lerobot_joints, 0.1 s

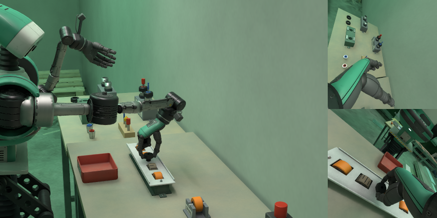R joints 87 -6 -92 26 108 -114 -145, 503 -24 73, 0 1 -100, -100 -1 0, 16, tips 16 27 124, 15 70 125, 6 45 63, -10 43 56, -22 42 51. L joints 32 47 17 140 35 -113 132, 444 362 375, 90 -29 -34, -12 -89 43, 96, tips 15 12 123, 21 -106 124, 4 -106 125, -13 -107 122, -28 -104 102. Torso joints 286. Base. Camera 89 -1733 796, 25 92 -30, 96 -26 1
{"right_j1.pos": 87.4, "right_j2.pos": -6.1, "right_j3.pos": -91.8, "right_j4.pos": 26.4, "right_j5.pos": 108.5, "right_j6.pos": -114.1, "right_j7.pos": -144.8, "right_grip.pos": 16, "right_thumb_x.pos": 16.1, "right_thumb_y.pos": 26.5, "right_thumb_z.pos": 124.0, "right_index_x.pos": 15.4, "right_index_y.pos": 70.0, "right_index_z.pos": 125.3, "right_middle_x.pos": 6.1, "right_middle_y.pos": 44.6, "right_middle_z.pos": 63.0, "right_ring_x.pos": -10.2, "right_ring_y.pos": 43.3, "right_ring_z.pos": 55.9, "right_little_x.pos": -21.7, "right_little_y.pos": 41.7, "right_little_z.pos": 50.9, "left_j1.pos": 31.5, "left_j2.pos": 47.2, "left_j3.pos": 17.4, "left_j4.pos": 139.9, "left_j5.pos": 34.5, "left_j6.pos": -113.5, "left_j7.pos": 132.0, "left_grip.pos": 100, "left_thumb_x.pos": 15.0, "left_thumb_y.pos": 12.0, "left_thumb_z.pos": 123.1, "left_index_x.pos": 21.1, "left_index_y.pos": -105.7, "left_index_z.pos": 124.2, "left_middle_x.pos": 4.0, "left_middle_y.pos": -106.2, "left_middle_z.pos": 125.3, "left_ring_x.pos": -12.6, "left_ring_y.pos": -106.9, "left_ring_z.pos": 121.5, "left_little_x.pos": -28.1, "left_little_y.pos": -104.4, "left_little_z.pos": 102.2, "t1.pos": 285.8, "forward.pos": 0.0, "left.pos": 0.0, "turn_left.pos": 0.0}

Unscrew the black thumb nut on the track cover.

{"right_j1.pos": 87.4, "right_j2.pos": -6.1, "right_j3.pos": -91.8, "right_j4.pos": 26.9, "right_j5.pos": 108.4, "right_j6.pos": -114.1, "right_j7.pos": -144.3, "right_grip.pos": 18, "right_thumb_x.pos": 16.5, "right_thumb_y.pos": 26.3, "right_thumb_z.pos": 123.9, "right_index_x.pos": 15.5, "right_index_y.pos": 70.4, "right_index_z.pos": 125.1, "right_middle_x.pos": 6.1, "right_middle_y.pos": 43.9, "right_middle_z.pos": 63.6, "right_ring_x.pos": -10.5, "right_ring_y.pos": 42.7, "right_ring_z.pos": 56.0, "right_little_x.pos": -21.3, "right_little_y.pos": 41.6, "right_little_z.pos": 50.9, "left_j1.pos": 31.4, "left_j2.pos": 47.1, "left_j3.pos": 17.6, "left_j4.pos": 139.9, "left_j5.pos": 34.6, "left_j6.pos": -113.4, "left_j7.pos": 131.9, "left_grip.pos": 100, "left_thumb_x.pos": 15.0, "left_thumb_y.pos": 12.0, "left_thumb_z.pos": 123.1, "left_index_x.pos": 21.1, "left_index_y.pos": -105.6, "left_index_z.pos": 124.2, "left_middle_x.pos": 4.0, "left_middle_y.pos": -106.2, "left_middle_z.pos": 125.3, "left_ring_x.pos": -12.6, "left_ring_y.pos": -106.9, "left_ring_z.pos": 121.5, "left_little_x.pos": -28.2, "left_little_y.pos": -104.4, "left_little_z.pos": 102.2, "t1.pos": 285.8, "forward.pos": 0.0, "left.pos": 0.1, "turn_left.pos": 0.0}
